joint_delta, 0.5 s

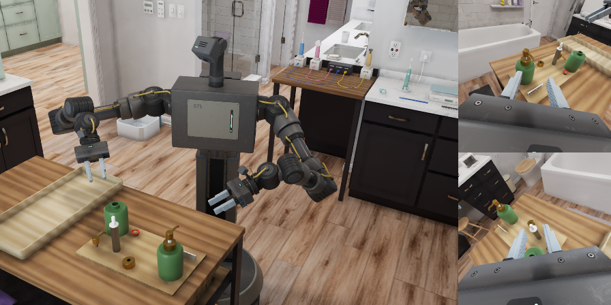R joints 62 68 -31 125 -72 -11 -65, 551 -343 270, 71 39 -59, 42 -90 -8, 34. L joints 53 31 -32 109 -63 -13 -111, 593 70 222, 42 -82 -39, -90 -42 -10, 50. Torso joints 738. Base. Camera 1793 207 1078, -88 -7 -48, -10 99 4

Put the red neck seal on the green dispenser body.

R620459285400483362550500 L534357403402489462467500 B500500500
